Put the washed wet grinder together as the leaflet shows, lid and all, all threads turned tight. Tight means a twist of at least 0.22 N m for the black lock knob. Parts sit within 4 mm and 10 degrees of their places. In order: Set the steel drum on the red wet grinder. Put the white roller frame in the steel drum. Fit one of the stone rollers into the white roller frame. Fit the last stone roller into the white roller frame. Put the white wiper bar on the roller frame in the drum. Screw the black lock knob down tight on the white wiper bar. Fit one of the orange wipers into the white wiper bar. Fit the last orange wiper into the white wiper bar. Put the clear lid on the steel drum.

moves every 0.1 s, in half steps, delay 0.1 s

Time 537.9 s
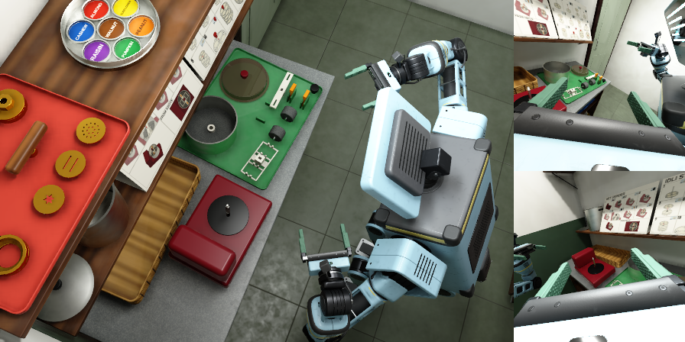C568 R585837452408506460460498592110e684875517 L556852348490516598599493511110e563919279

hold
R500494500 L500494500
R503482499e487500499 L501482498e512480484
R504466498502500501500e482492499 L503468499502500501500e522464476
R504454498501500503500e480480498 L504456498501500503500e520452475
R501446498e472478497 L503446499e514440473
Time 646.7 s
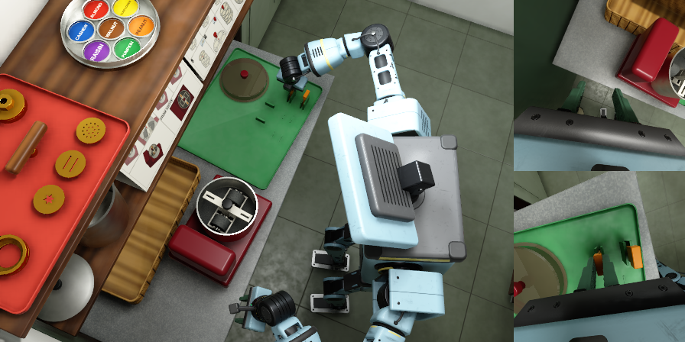C568 R547931514513596523588500452013e609844505 L498876292459591509521500598050e562837223

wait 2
R500482500
R500464500
R500448500
R498436499500498500500
R493420491500488500500
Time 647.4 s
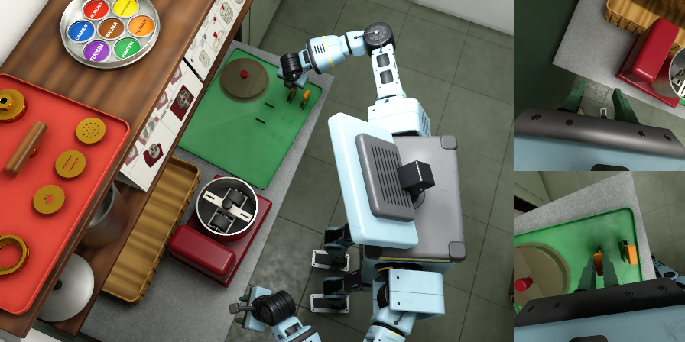C568 R547924514513596523588500452013e611842505 L499876292459591509521500598050e562837223

R484408479500478500500
R472416458500472500500
R459432436498470499500
R450456419498470499500
R444472413500470500500e438516495
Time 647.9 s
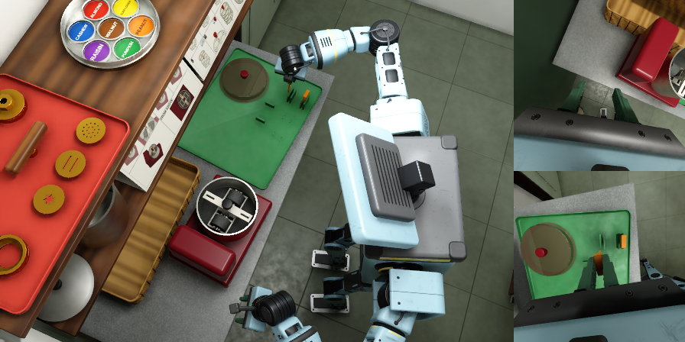C568 R541902505508597525596500471013e612840505 L499876292459591509521500598050e562837223

R444480411500470500500
R441478407500470500500
R443480408500470500500
R444480411500472500500
R445480409500472500500
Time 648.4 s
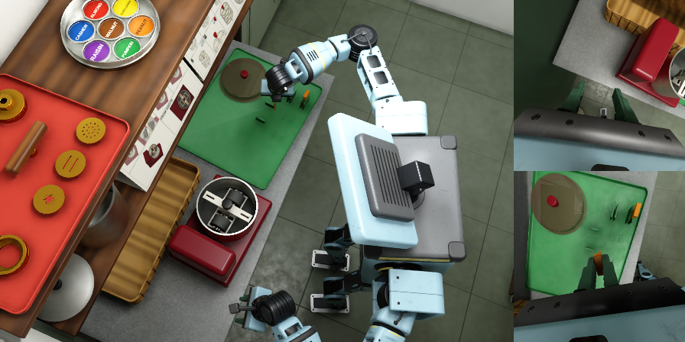C568 R525896480500596526600500499013e593844502 L499876292459591509521500598050e562837223

R443480408500470500500
R443480408498470499500
R443480408498470499500e421498457
R445480409499470502500e424490452
R445478409499470502500e426480449
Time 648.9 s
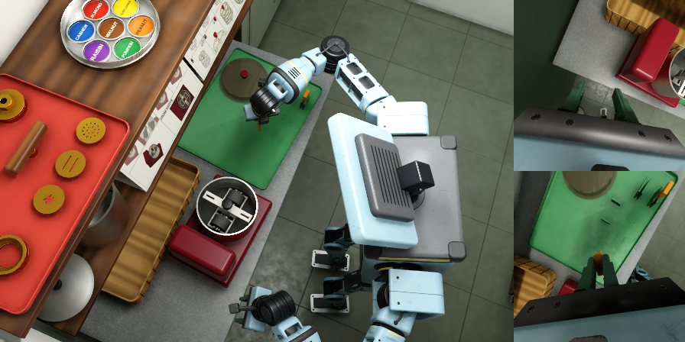C568 R510890455494597525596499527013e570847493 L498876292459591509521500598050e562837223

R446482410500470500500e428480445
R445478409500470500500e433472441
R445478409500470500500e437468437
R443476408499470502500e440472432
R445482409499472502500e445484428
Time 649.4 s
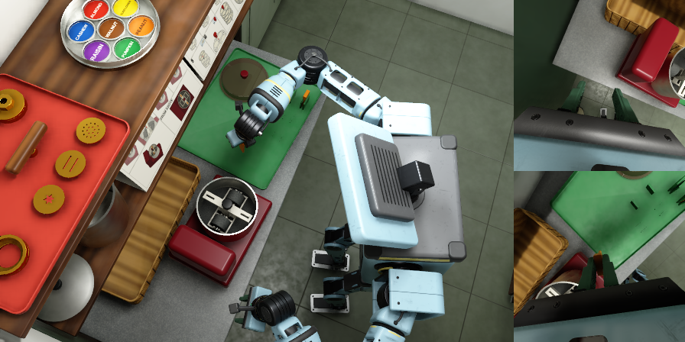C568 R494884430487597523585499553013e550840477 L498875292458591509521500598050e562837223

R445480409499470502500
R443478408499470502500
R445482409500470500500
R446482407500470500500
R446488410499470502500
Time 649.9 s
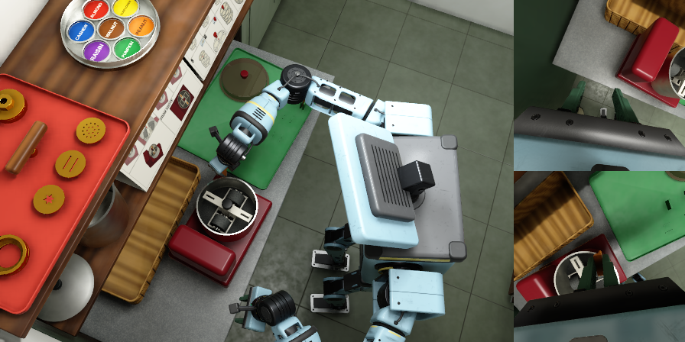C568 R479879405481597518567499575013e537836456 L499876292459591509521500598050e562837223

R458518431499472502500
R473548456500478500500
R488548481500486500500
R498530496
R502514501
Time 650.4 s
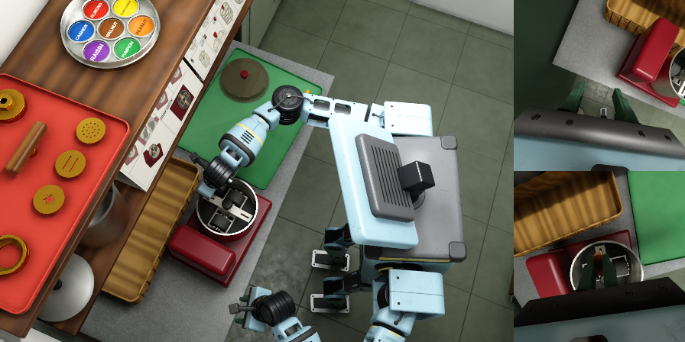C568 R469885389478597513548499588013e531838440 L498876292459591509521500598050e562837223

hold
hold
hold
hold
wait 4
R499504502
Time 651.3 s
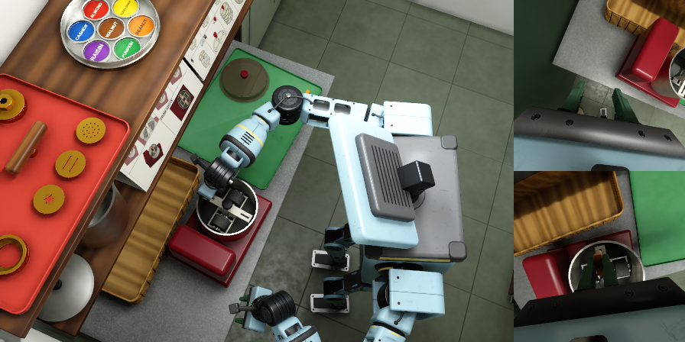C568 R469886389478597513548499588013e531839441 L499876292459591509521500598050e562837223

R499508502500502500500
R499508502
R500506500
R500508500
R500508500
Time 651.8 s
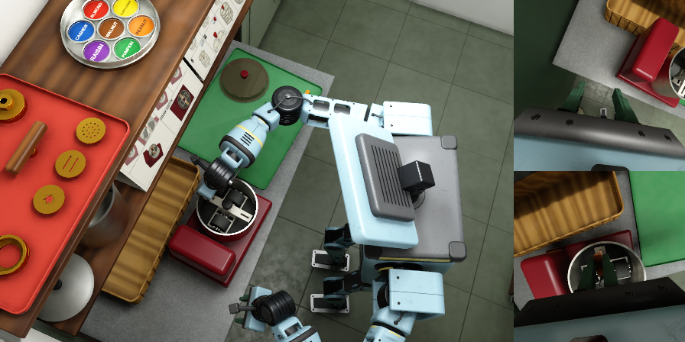C568 R469888390478597513549499587013e531840441 L499876292459591509521500598050e562837223

R500506500
hold
hold
R500496500
R500488500
R500488500
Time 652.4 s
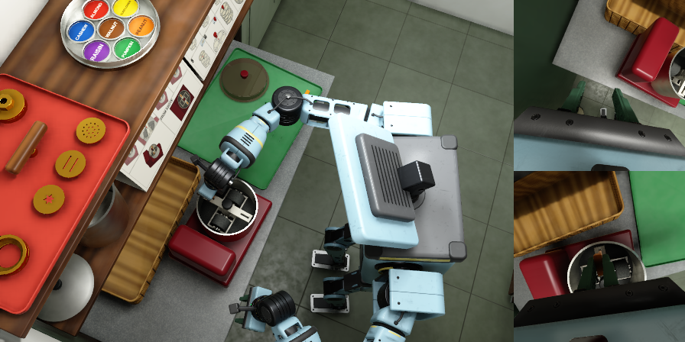C568 R469888390478597513549499587013e531840441 L498876292459591509521500598050e562837223

R500494500
hold
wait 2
R500502500
R500504500
R500506500
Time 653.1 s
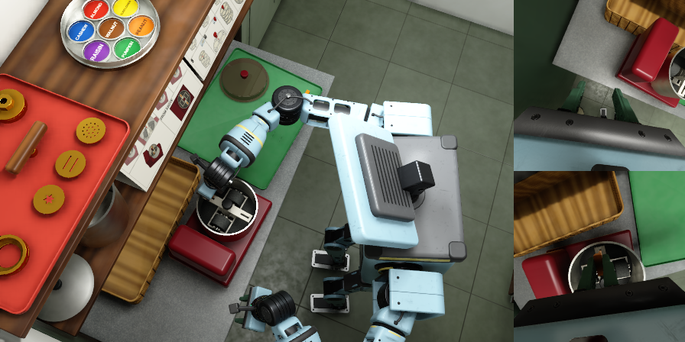C568 R469887390478597513549499587013e531839441 L499876292459591509521500598050e562837223

R500506500
R500508500
R500508500
hold
R500504500
hold
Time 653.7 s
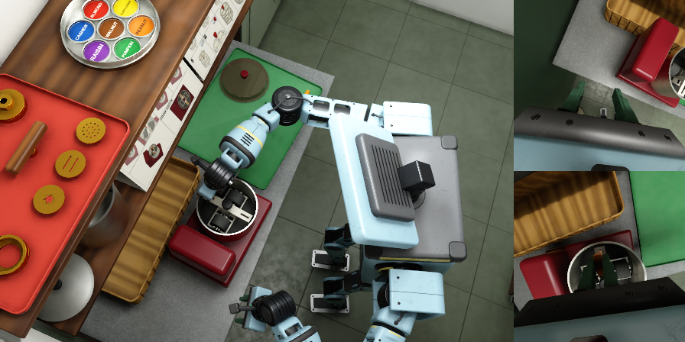C568 R469888390478597513549499587013e531840441 L499876292459591509521500598050e562837223

hold
R500496500
R500488500
R500486500
hold
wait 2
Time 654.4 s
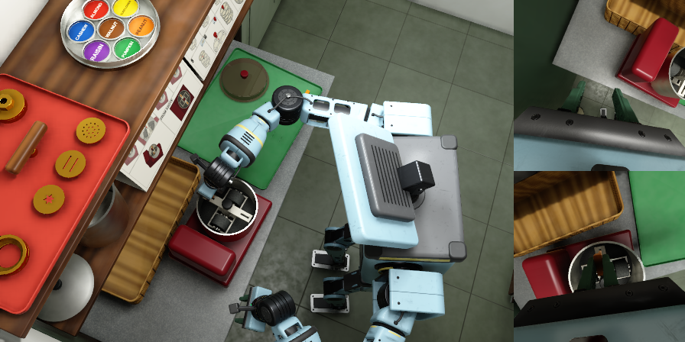C568 R469887390478597513549499587013e531839441 L499876292459591509521500598050e562837223

hold
R500504500
R498506499
R498506499
R500506500
R500508500
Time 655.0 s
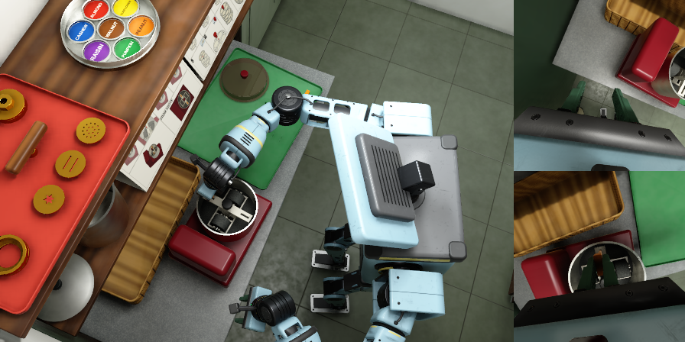C568 R469888389478597513549499587013e531840441 L499876292459591509521500598050e562837223

R500508500
hold
R500502500
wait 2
R500516500
R500534500
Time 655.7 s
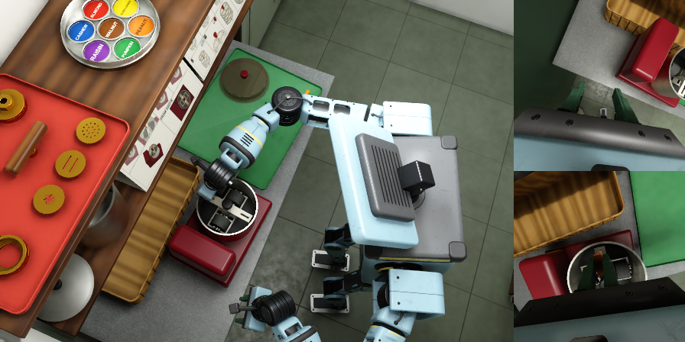C568 R469889390478597513549499587013e531841441 L499876292459591509521500598050e562837223

R500550500
R500554500
R501550498
R503538499
R500526500
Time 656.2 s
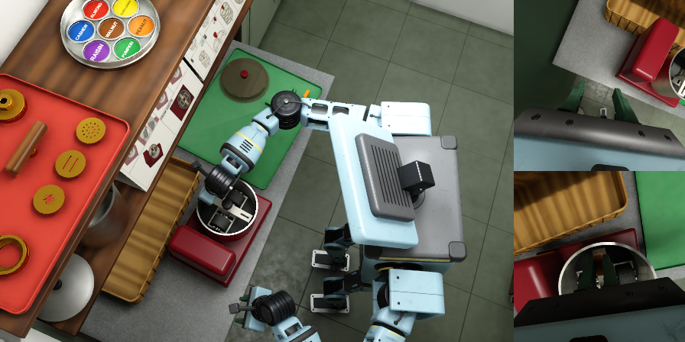C568 R469901389478597513549499587013e532847440 L498876292459591509521500598050e562837223

R499516502500498500511
R500508500
hold
hold
hold
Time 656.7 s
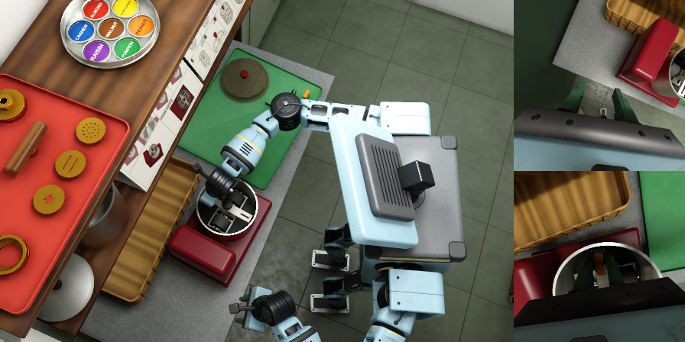C568 R469905390478597513548499588024e532849440 L499876292459591509521500598050e562837223

hold
hold
R500486500
R502468504500504500500
R514446520500514500500
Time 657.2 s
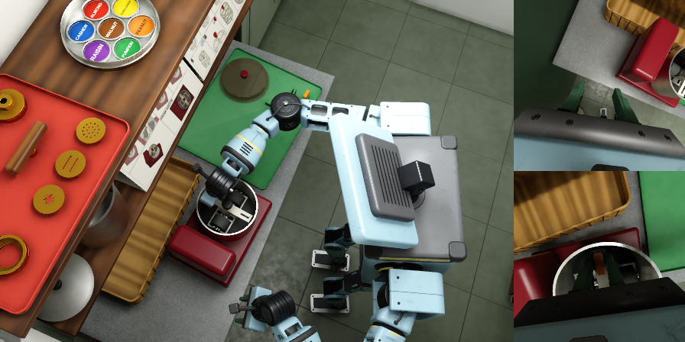C568 R469904389478597513548499588024e532848441 L498876292459591509521500598050e562837223

R531436542500524500506
R549454566500530500500
R562484583500532500500
R567504591500534500500
R567512591500534500500e544502587
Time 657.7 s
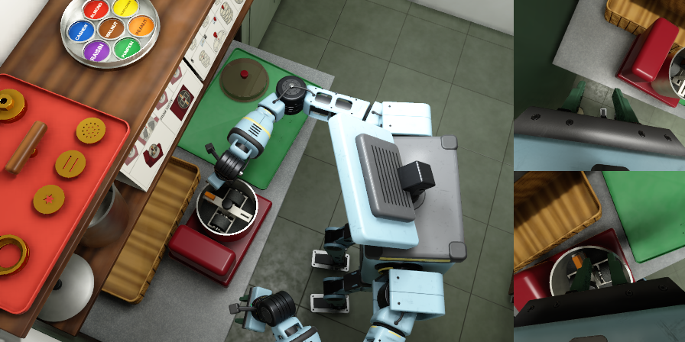C568 R479893403480597517566500575030e536843455 L499876292459591509521500598050e562837223

R569518592501534498500
R570522590501534498500
R568526589499534497500
R568526589498534499500
R568526589500532500500
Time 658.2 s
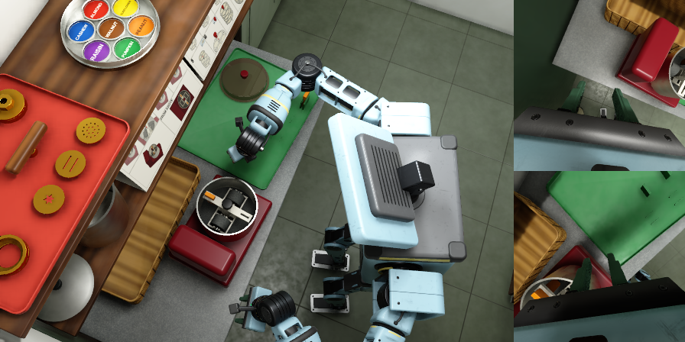C568 R498897427487597522586500550030e551846477 L499876292459591509521500598050e562837223

R568526589501532498500
R567524587501534498500
R567522587500534500500
R568524589500534500500
R566524588501532498500
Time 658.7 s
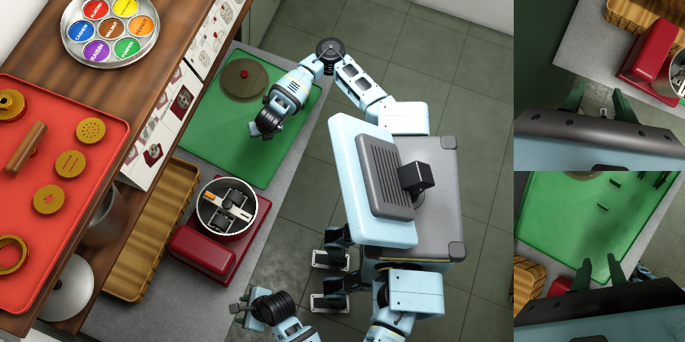C568 R517904451494597525598500521030e572848494 L498876292459591509521500598050e562837223

R567524587501532498500
R566524585500532500500
R566524585500532500500
R567524587500534500500
R568524585500534500500
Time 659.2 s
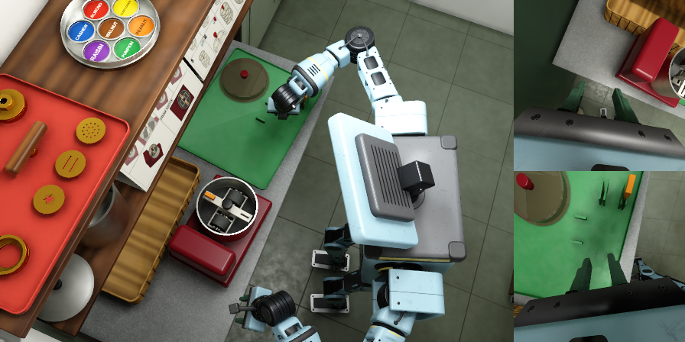C568 R535911475502597526599500490030e597845503 L499876292459591509521500598050e562837223

R567524584500532500500
R567524587500532500500
R565524583500532500500
R554520569501526498500
R538514550501520498500e533496499
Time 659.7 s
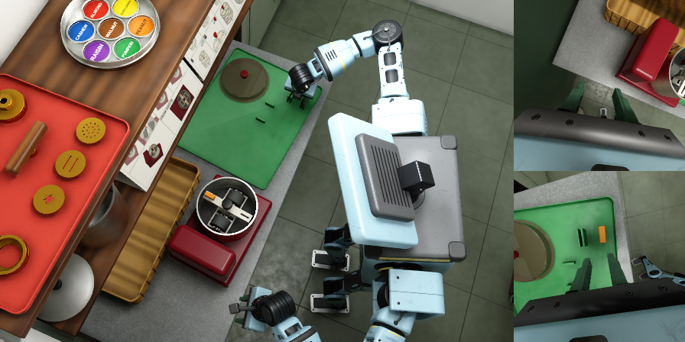C568 R554918499510597523591500459030e618839505 L499876292459591509521500598050e562837223

R521506527e520500498
R505500508
R500502500500500500500
hold
hold
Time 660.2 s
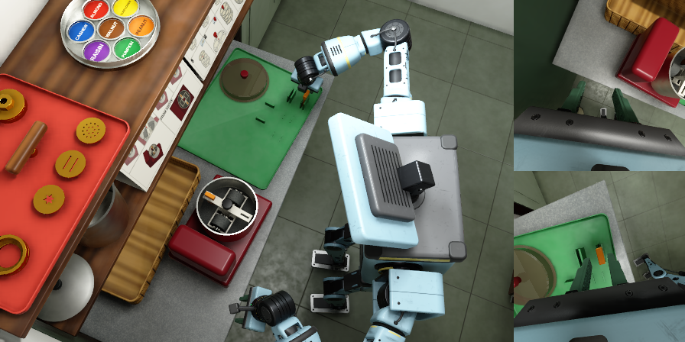C568 R559920505513597523587500451030e623838504 L499876292459591509521500598050e562837223

hold
R504520505500498500500
R507540509
R506546506
R502538501
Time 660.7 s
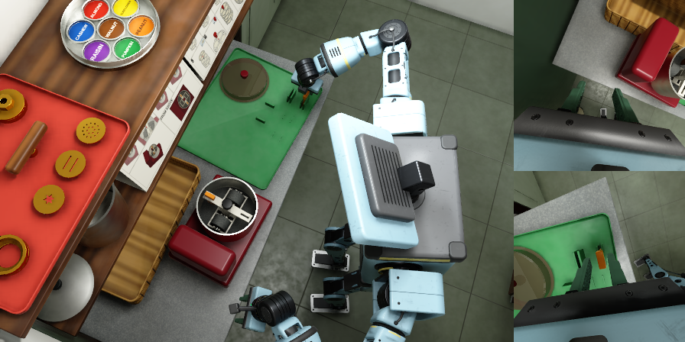C568 R560925507512597523588500452030e622838504 L499876292459591509521500598050e562837223

R500528500
R502520501
R500512500
hold
hold
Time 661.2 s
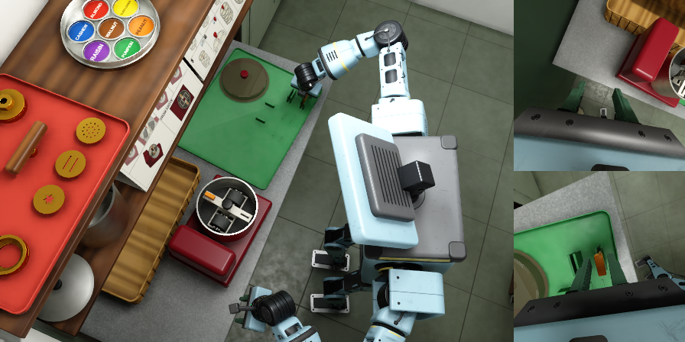C568 R560931507512597523588500452030e619840505 L499876292459591509521500598050e562837223

R500498500500498500470
hold
hold
hold
hold
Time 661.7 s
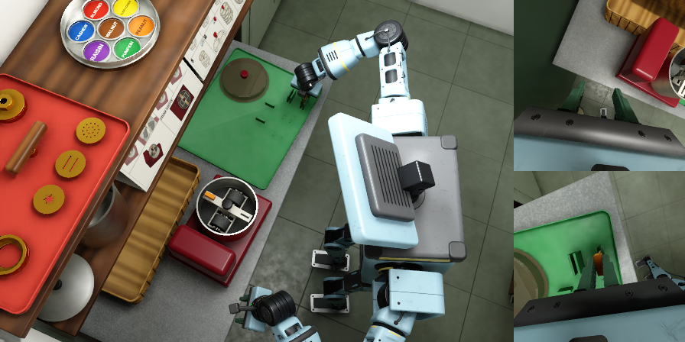C568 R560931507512597523588500453013e619840505 L499876292459591509521500598050e562837223

hold
R500482500
R500460500
R500444500
R499434497
R494418490500488500500
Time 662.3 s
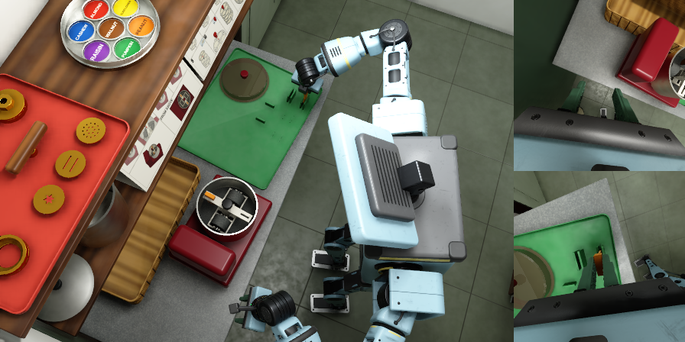C568 R560922507512597523588500453013e622838504 L499876292459591509521500598050e562837223

R487406476500476500500
R476418451501472498500
R466438428501470498500
R459458413498470499500
R456472406498470499500
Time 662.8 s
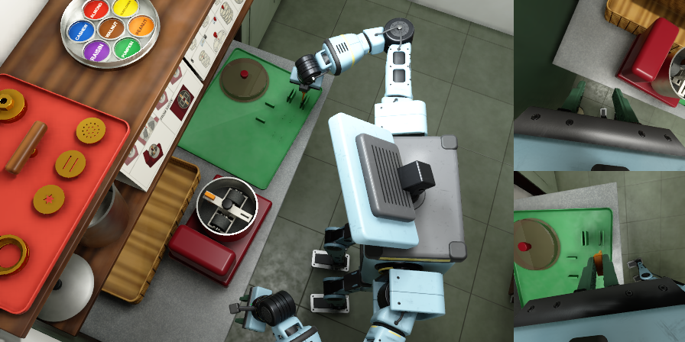C568 R554901494506596526597500474013e624836504 L499876292459591509521500598050e562837223

R455480403500470500500
R455480403500472500500
R451480403500470500500
R448480408500470500500e400512485
R449480407498472499500
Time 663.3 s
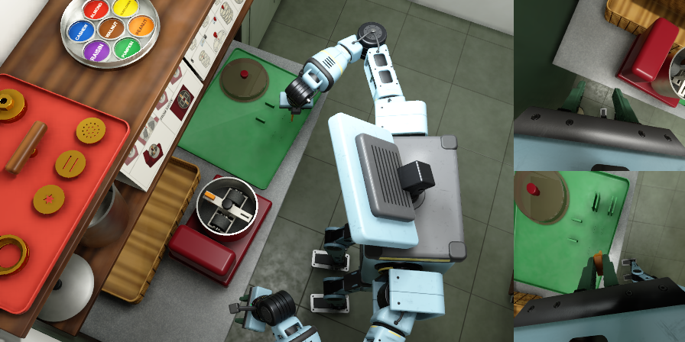C568 R541895468499596526600500503013e602842504 L499876292459591509521500598050e562837223

R454480405500472500500
R463482401500470500500
R465478398499470502500
R463478399497470501500e405488448
R460480399498470499500e406462442
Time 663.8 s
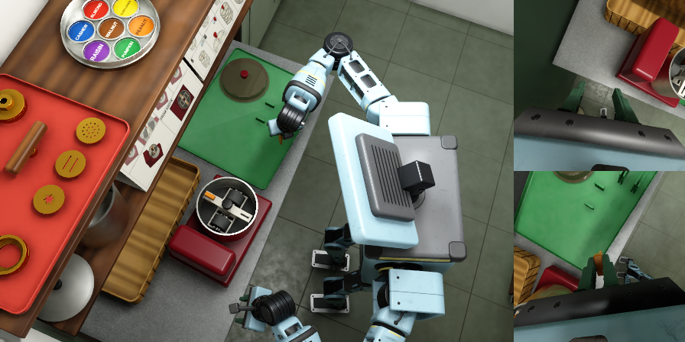C568 R529889441492596525595500530013e574844495 L499876292459591509521500598050e562837223

R458480403500470500500e414452437
R457480404500472500500e423452431
R456478402500472500500e428462425
R456480402500470500500e434476423
R456480402499470502500e440484420
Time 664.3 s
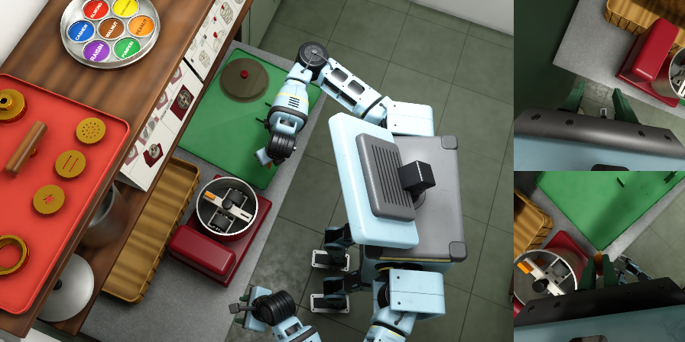C568 R517883414486596522584499555013e551833477 L499876292458591509521500598050e562837223

R456480402497470501500
R456476402497470501500
R458480403500470500500
R457482400500470500500
R459490404499470502500
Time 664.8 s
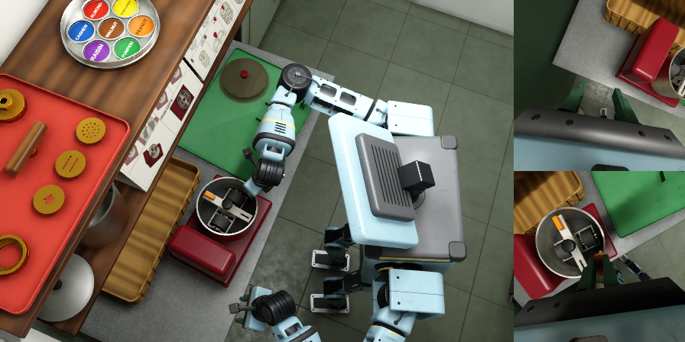C568 R505878387481597517565499576013e536830454 L499876292459591509521500598050e562837223

R468518425499472502500
R479546453499476502500
R489546479
R496530495499496502500
R500514500
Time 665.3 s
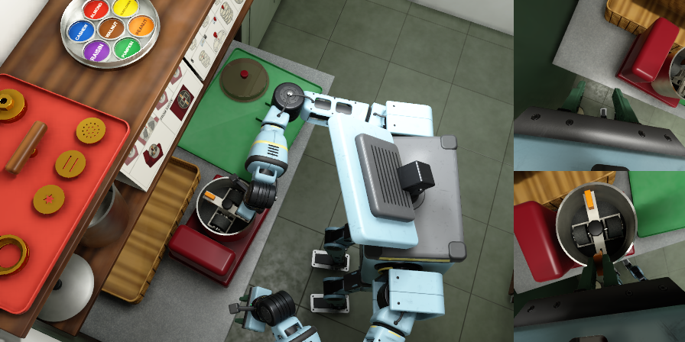C568 R499885372477597513549500587013e531833440 L498876292459591509521500598050e562837223

hold
hold
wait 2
R501506503
R501512503500502500500
R501512503
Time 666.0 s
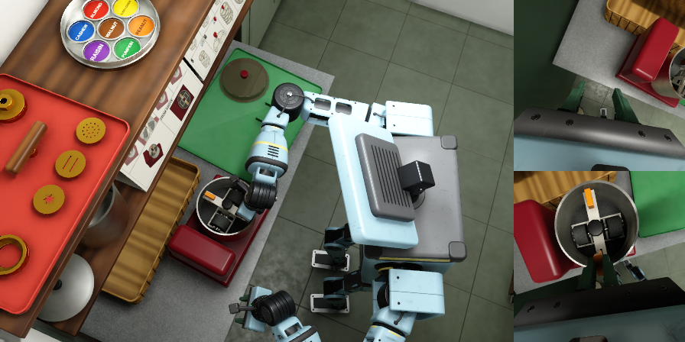C568 R499886373477596513548500588013e531834440 L499876292459591509521500598050e562837223

R500506500
R500506500
R500508500
hold
R500504500
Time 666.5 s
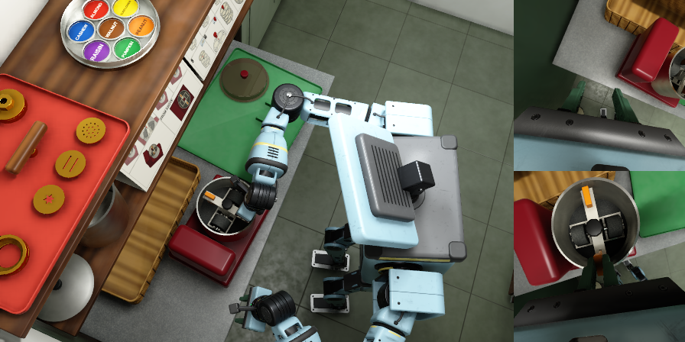C568 R499888373477596513549500587013e531835440 L499876292459591509521500598050e562837223

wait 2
R500496500
R500488500
R500488500
R500494500
hold
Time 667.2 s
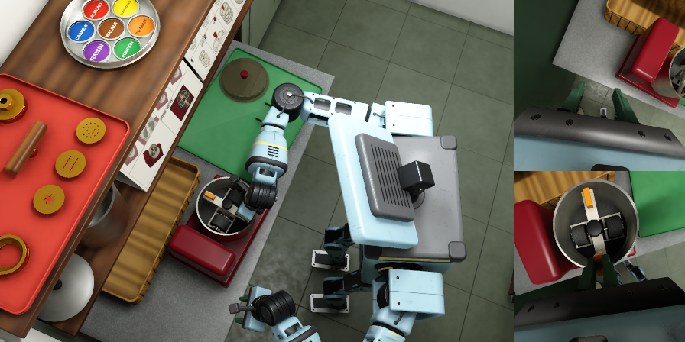C568 R499887373477596513549500587013e531834440 L498876292459591509521500598050e562837223

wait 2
R500502500
R500504500
R500506500
R500506500
R500508500
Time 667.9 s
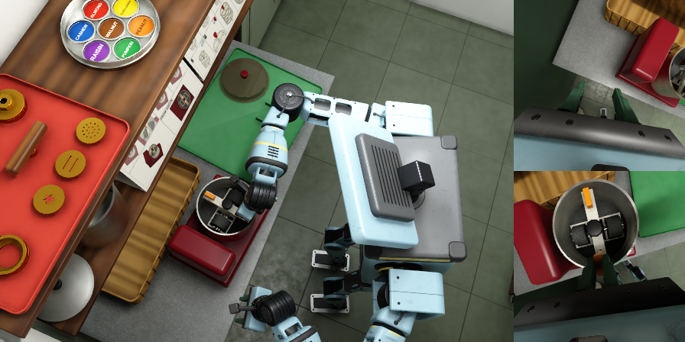C568 R499887373477596513549500587013e531835440 L499876292459591509521500598050e562837223

R500508500
hold
hold
hold
R500516500
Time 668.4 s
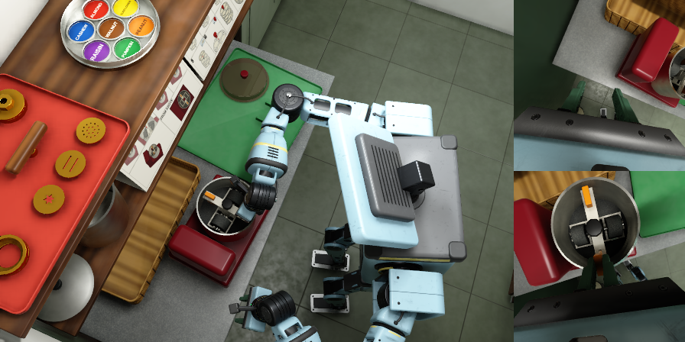C568 R499889373477596513549500587013e531836440 L499876292459591509521500598050e562837223

R500534500
R500550500e500520500
R500554500
R501550498
R500540500
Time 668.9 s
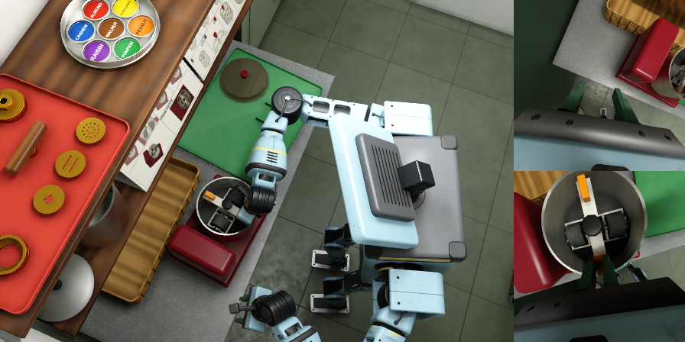C568 R499898373477597513549500587013e531840440 L498876292459591509521500598050e562837223

R500526500
R500516500500500500511
R500508500
hold
hold
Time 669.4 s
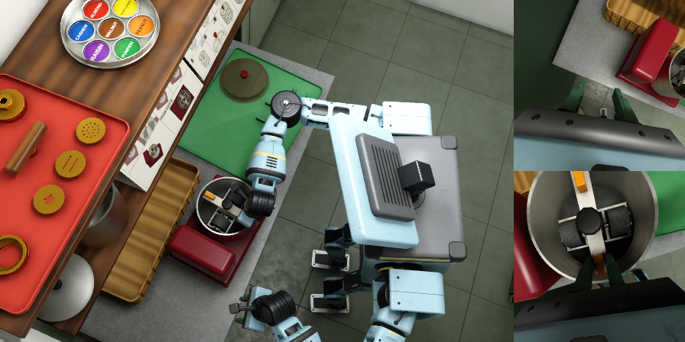C568 R499905373477596513549500587024e531844440 L499876292459591509521500598050e562837223

hold
hold
hold
hold
R500484500
R500468504
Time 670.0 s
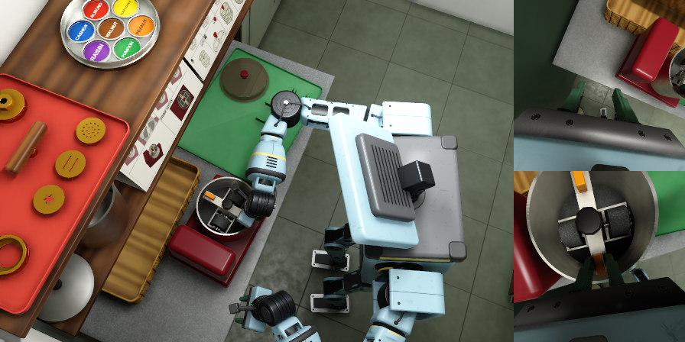C568 R499905373477597513549500587024e531844440 L499876292459591509521500598050e562837223

R500448523501502503500
R498438546501504503500
R498456573501506503500
R499486595503506502526
R500504605503506502500
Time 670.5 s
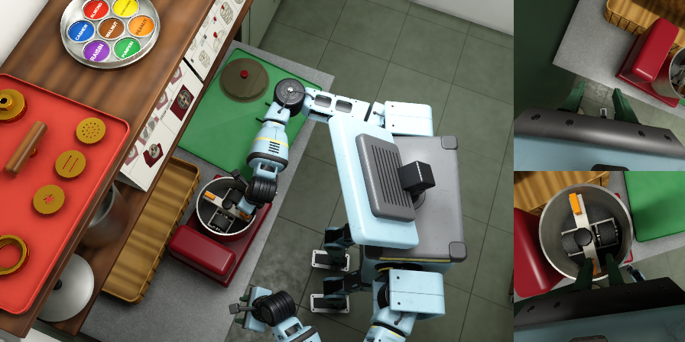C568 R499893382475596514551501586024e534837449 L499876292458591509521500598050e562837223

R498508606502506504500e540496585
R499516604502506504500
R500522602503506502500
R500526602503506502500
R500526602502506504500
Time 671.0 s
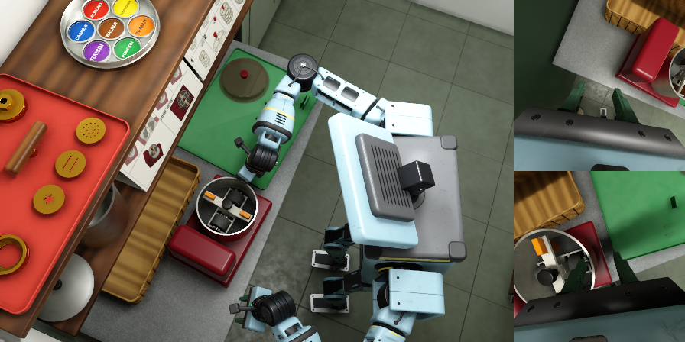C568 R499896411474595518556500583050e545838471 L499876292459591509521500598050e562837223

R500526602502508504500
R501528600502506504500e556504554
R499528604503506502500
R499524604503506502500
R500526602502508504500
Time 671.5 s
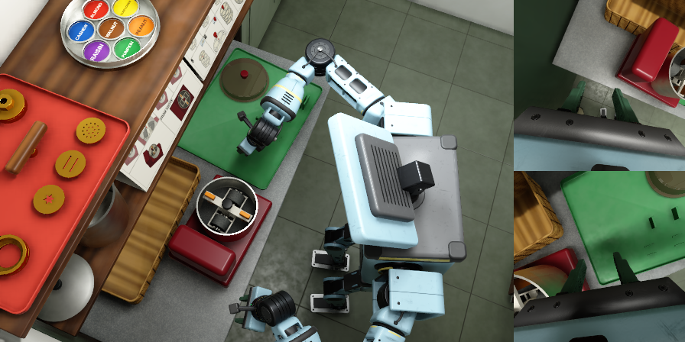C568 R499904439472594522561500579050e561840487 L499876292459591509521500598050e562837223

R500526602502508504500
R501526600502506504500
R498526601502506504500e549502527
R498526601503506502500e543500521
R500526602503506502500e541502517
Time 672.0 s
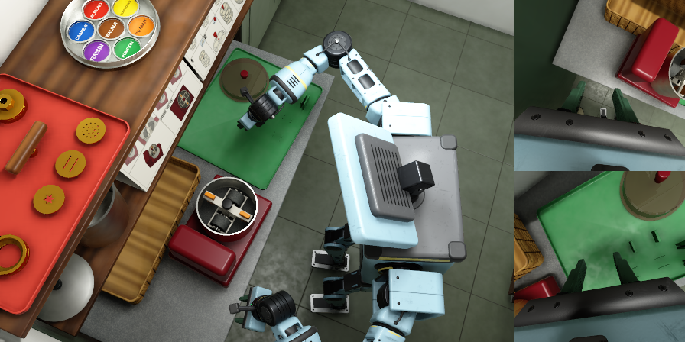C568 R499911467471592525566500575050e576843497 L499876292459591509521500598050e562837223

R500526602502506504500
R500526602502506504500
R501526600503506502500
R499524599503506502500
R500526602504506505500
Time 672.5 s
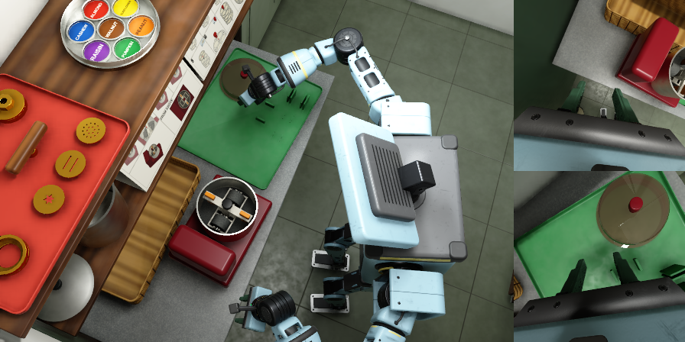C568 R499918495470591530570500571050e586844500 L499876292459591509521500598050e562837223

R498524601504506505500
R501524600503508502500e498504499
R499524595503506502500e492504498
R500520579502504504500e492506498
R500514558502504504500
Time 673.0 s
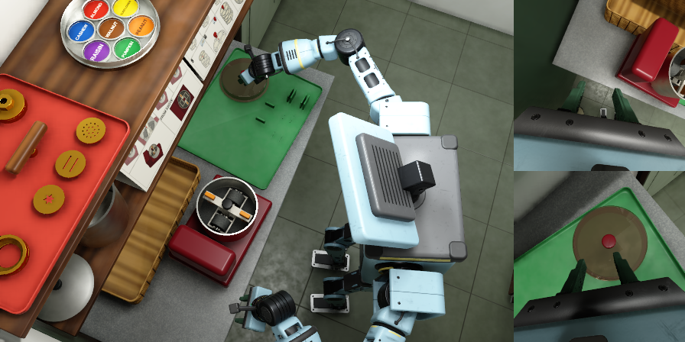C568 R499925523470589534574500567050e587846500 L499876292459591509521500598050e562837223

R499504530
R500502507
R500500500
hold
hold
hold
